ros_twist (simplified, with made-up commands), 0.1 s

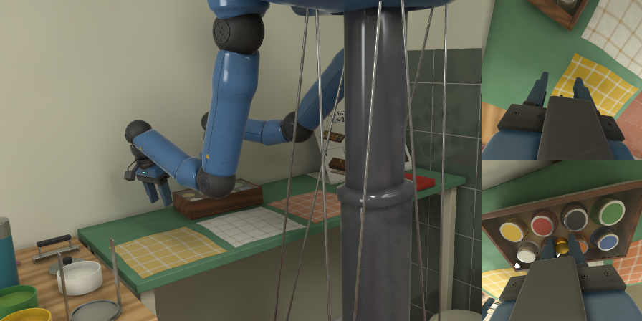R 586 13 77, 0 0 -100, -6 -100 0, 27. L 493 264 103, 8 -25 -97, -95 -30 0, 52. Base. Camera -848 817 537, 82 -52 -22, -54 -84 -6

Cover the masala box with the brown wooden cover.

right_twist: {linear: {x: -0.007, y: 0.003, z: -0.010}, angular: {x: 0.00, y: 0.00, z: 0.00}}
right_gripper: {position: 0.045}
left_twist: {linear: {x: 0.000, y: 0.000, z: 0.000}, angular: {x: 0.00, y: 0.00, z: 0.00}}
left_gripper: {position: 0.052}
cmd_vel: {linear: {x: 0.000, y: 0.000}, angular: {z: 0.00}}
